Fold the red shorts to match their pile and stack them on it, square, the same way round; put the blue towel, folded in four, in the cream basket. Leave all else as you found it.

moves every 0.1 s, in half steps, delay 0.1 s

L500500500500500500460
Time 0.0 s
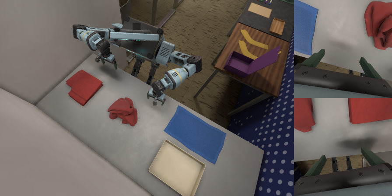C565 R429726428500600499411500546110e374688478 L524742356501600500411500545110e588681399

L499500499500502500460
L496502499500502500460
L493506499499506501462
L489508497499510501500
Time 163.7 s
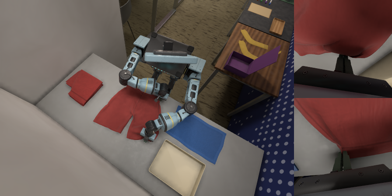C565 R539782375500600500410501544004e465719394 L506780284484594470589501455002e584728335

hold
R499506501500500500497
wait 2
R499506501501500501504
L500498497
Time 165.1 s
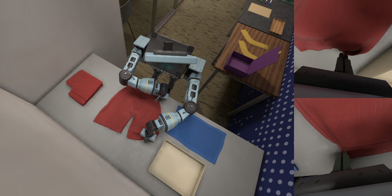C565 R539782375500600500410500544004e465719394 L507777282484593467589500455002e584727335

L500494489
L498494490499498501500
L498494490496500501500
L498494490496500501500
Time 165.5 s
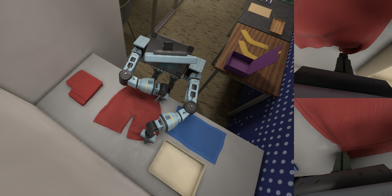C565 R539782375500600500410500544004e465719394 L506776280483592465589500455002e584726335

L498496487496500501500
L497496486496500501500e500492503
L498498487496500501500
L498498487496500501500
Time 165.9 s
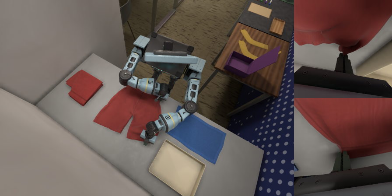C565 R539782375500600500410500544004e465718394 L506775277481591462589499455002e583725335

L498500487497500503500
L498498487497500503500
L498498487496500501500
L497500489496500501500
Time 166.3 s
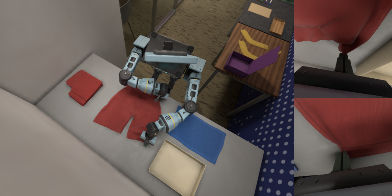C565 R539782375500600500410500544004e465718394 L506774275480589460589500455002e583725335

L497500489496500501500
L497498489
L497498489496500501500
L496498487
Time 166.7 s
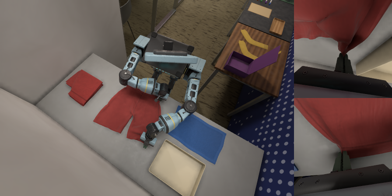C565 R539782375500600500410500544004e465718394 L505774272479588458589499455002e582725335

L498500487497500503500
L498500487497500503500
L500500486496500501500
L497498486496500501500
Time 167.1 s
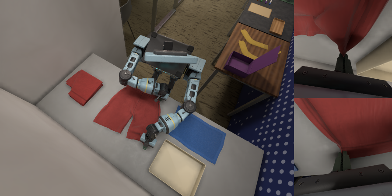C565 R539782375500600500410500544004e465718394 L505774270478587456589500455002e582726336

L496498487496500501500
L497500489
L497500489499500501500
L497500494499500501500
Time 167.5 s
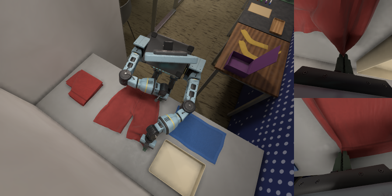C565 R539782375500600500410500544004e465718394 L504773267477585453589499455002e580726336

hold
hold
hold
hold
R496502501 L500494500
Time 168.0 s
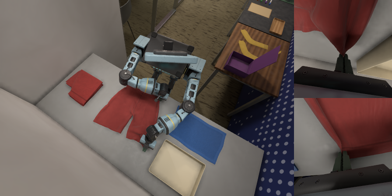C565 R539782375500600500410500544004e465718394 L504773266476585453589500455002e580726336

R496496501 L499488499
R492484503 L496478501499500501500
R489474506 L494472506
R486464506500502500500 L494464506496500501500
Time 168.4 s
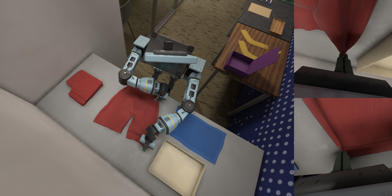C565 R538779376500600500410500544003e464718394 L504770266476585452589500455002e580725336

R485460507 L490460507496500501500
R482460507 L489458509496500501500
R480462509 L487458510
R479464510 L486460509499500501500
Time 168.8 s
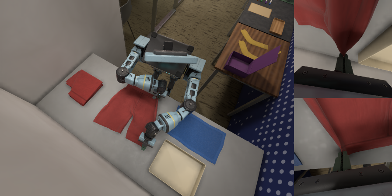C565 R534771377500600500411500545003e461713396 L502762268475583450589500455002e580721336

R478464512 L482460510497500503500
R475464512 L480462512
R473466513 L480464514497500500500e485474507
R473472513 L479468513497500500500
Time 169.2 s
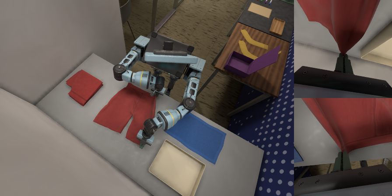C565 R529763380500600500411500545003e456709399 L498753270474582449589500455002e578718337

R478476512 L479472513
R485484507 L485480510499500501500
R490490504 L492488506
R496496501
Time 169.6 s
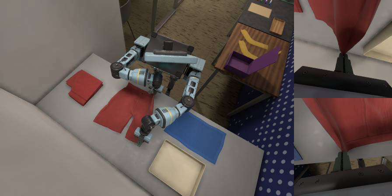C565 R525759382500600500411500545003e451707402 L494748273474581448589500455002e575714339

hold
R500500500 L500500500
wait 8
B501498495
B502492482
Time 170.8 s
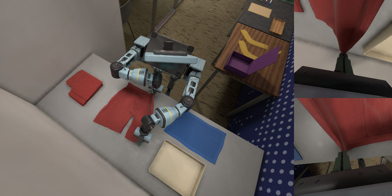C565 R524759382500600500411500545003e451707403 L494748273473581448589500455002e575713339

B504484464
B506477449
B508472438
B508470433
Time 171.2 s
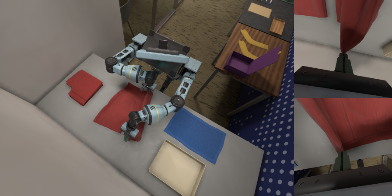C565 R508759388500600500417500555003e440707414 L464748283467581451583500445002e557713339

L500500500 B508470434
B507473440
B506478451
B504485466
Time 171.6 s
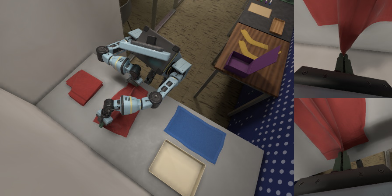C565 R482759402500600500428500570003e420707441 L419748308459581458571500430002e520713345

B502493484
hold
hold
hold
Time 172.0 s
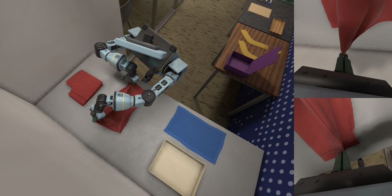C565 R477759406500600500432500573003e414707451 L410748314457581460568500427002e509713349

hold
hold
hold
hold
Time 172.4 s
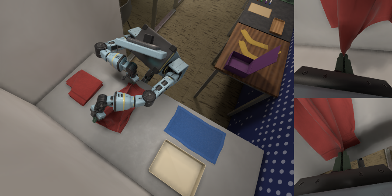C565 R477759406500600500432500573003e415707451 L410748314457581460568500427002e509713348

hold
hold
hold
hold
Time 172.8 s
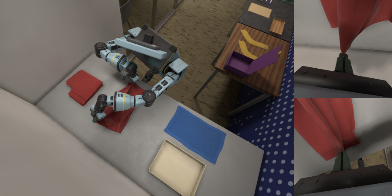C565 R477759406500600500432500573003e415707451 L410748314457581460568500427002e509713348

hold
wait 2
R499500501499498499500 L499500501
R494500503 L496502501499500501500
R492502506496494496500 L493504504497502503500
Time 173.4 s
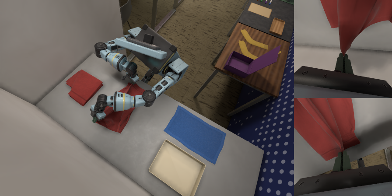C565 R477759406500600500431501572003e414707451 L410748314457581460568500427002e509713348

R487504507494490492500 L489508509
R485508510493488490500 L485512510497502503500
R483512512491486489500 L480518512496504504500
R483514512490484487500 L480524512494504506500
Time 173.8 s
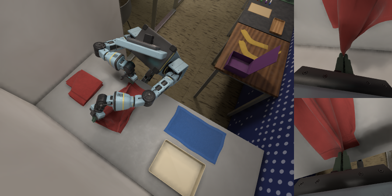C565 R474760408505600496427507568003e410710456 L408749316455579459568500426002e508715349

R482516510490484487500 L479528513496504507500
R483520512490484487500 L478530514497504506500
R485522510490484487500 L479534513496504504500
R483522512491486489500 L479536513
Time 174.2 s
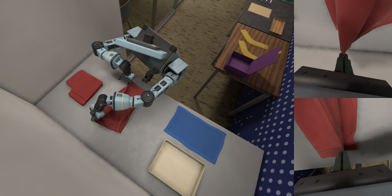C565 R470763410515598490420518558003e404717465 L404755318451576458565500424002e507718350

R483524512494490492500 L479540513497502503500
R485530510 L476546516
R485534510499498499500 L478552514
R486534509 L480550514
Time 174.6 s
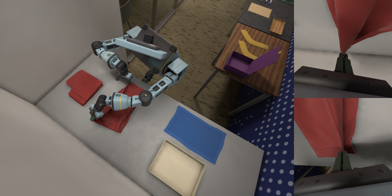C565 R467769412522597487418526551003e400724472 L399764321449574457564500423002e504723353

R489530509 L483544512
R493522504 L489532509
R496514504 L493520504
L497508503
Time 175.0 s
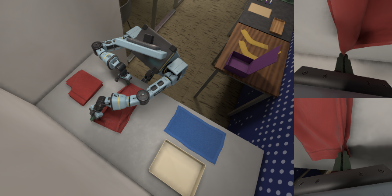C565 R464775414522597486417526550003e399728476 L395773324449574457564500423002e500728357

hold
hold
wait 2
R500502500 L499502499
R500504503 L497506500
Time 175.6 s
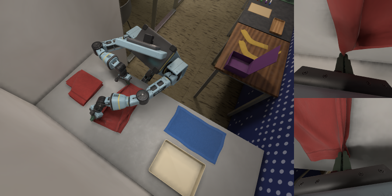C565 R464776414522597486417526550003e399728476 L395774324449574457564500423002e499729358

R502506507 L496508501
R502508507e499496504 L496508501
R502508507 L494506500
R501506504500500500519 L497506500500500500520
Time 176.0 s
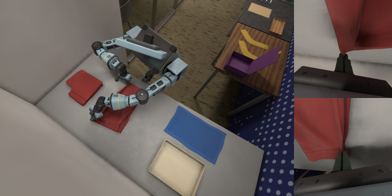C565 R464777415522597486417526550003e398729477 L394776324449574457564500423002e498730359

hold
hold
R500500500
R499500501500500500517 L499500499500500500517
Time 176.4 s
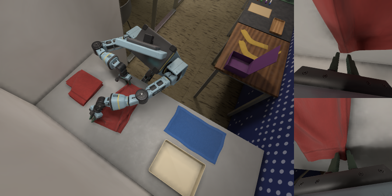C565 R464778416522597486417526550022e398729477 L394776324449574457564500423022e498730359

hold
R500500500
hold
hold
hold
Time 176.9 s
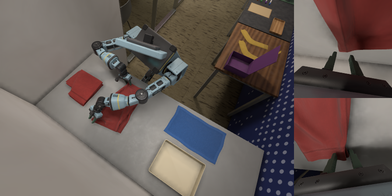C565 R464778416522597486417526550039e398729477 L394776324449574457564500423039e498730360

R499492501 L499492501
R496482501 L499484501
R494464503 L497466503
R493454504 L496454504
R490452504501508501500 L497444506503504497500
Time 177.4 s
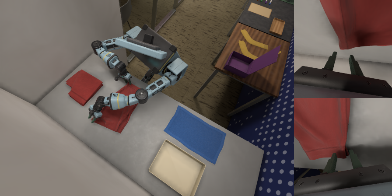C565 R464774416522597486417526550039e398726478 L393773324449574457564500423039e497729360

R487458504503516500500 L503444506506508491500
R489464503504522501500 L510442507506510489500
R489470503503526503500 L520446511507510487500
R490474502503528503500 L530448512508510486500e515460487
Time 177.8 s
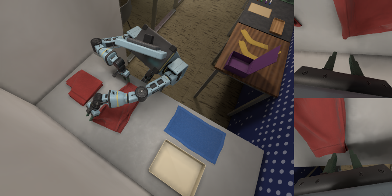C565 R461765417520597486423525559039e398721480 L394761325451578462561499420039e496722361

R489476503503530503500 L537450517508512486500
R489480503503530503500 L545454519508512486500
R490482502503528503500e504472501 L554458522510512487500
R492484500504528501500 L563462522510512487500
